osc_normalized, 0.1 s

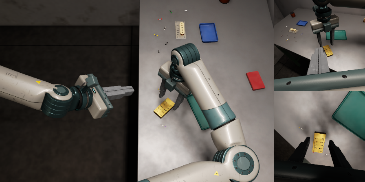R 466 -544 48, -8 12 -99, -79 -62 -1, 60. L 441 -395 207, 34 -73 -59, -91 -42 0, 0. Camera 7 -387 1050, 45 -4 -89, -11 -99 -2

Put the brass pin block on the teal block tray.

[0.004, -0.003, -0.034, -0.020, 0.007, 0.001, 0.06, 0.000, 0.000, 0.000, 0.000, 0.000, 0.000, 0.99]
